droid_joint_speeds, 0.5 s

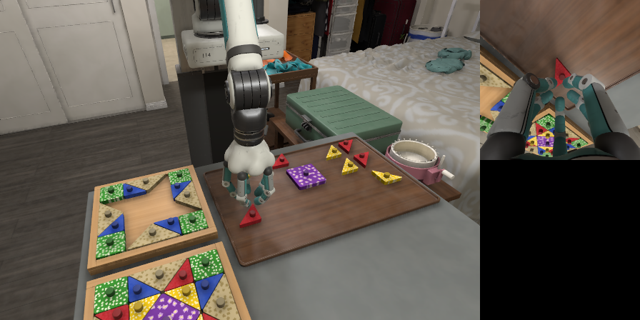R joints 4 49 92 0 40 -5, 640 -43 84, 0 -1 -100, 100 3 0, 26, tips 0 -21 146, 20 -7 147, 12 17 147, -12 16 147, -20 -6 147. Torso joints 712. Base. Camera 1124 -172 537, -80 18 -58, 25 97 -4

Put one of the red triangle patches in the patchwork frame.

[-0.01, 0.01, -0.01, 0.00, 0.00, 0.01, 0.84, 0.000, 0.000, 0.000, 0.000, 0.000, 0.000, 0.000, 0.000, 0.000, 0.000, 0.000, 0.000, 0.000, 0.000, 0.000, 0.000, 0.000, 0.000, 0.000]
